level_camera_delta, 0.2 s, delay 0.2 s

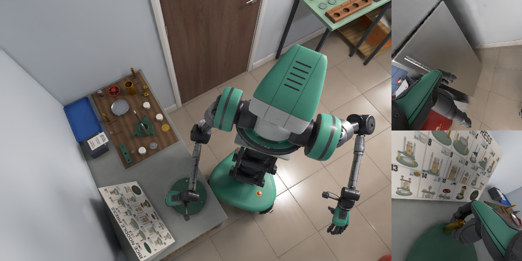R -202 1532 203, -1 100 1, -100 -1 4, 11, tips 9 33 123, 25 58 125, 6 60 125, -10 43 56, -22 42 51. L 614 1490 111, 0 100 1, 18 -1 98, 96, tips 15 12 123, 21 -106 124, 4 -106 125, -13 -107 122, -28 -104 102. Base. Camera 1609, -5 92 39, 100 5 0

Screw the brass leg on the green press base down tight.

R500500500500498500510t500494500i500508500m500508500r500500500l500499501 L500500499 B500500500
